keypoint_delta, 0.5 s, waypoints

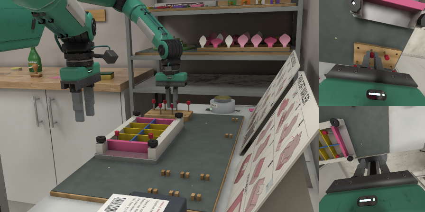R -192 232 838, 0 100 0, -31 0 -95, 40. L 36 336 1300, 0 100 -1, -95 0 31, 13. Base. Camera 1231, -1 25 97, 100 4 0

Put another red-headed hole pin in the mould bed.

R500500500 L500469499505501499496501501 B500500500
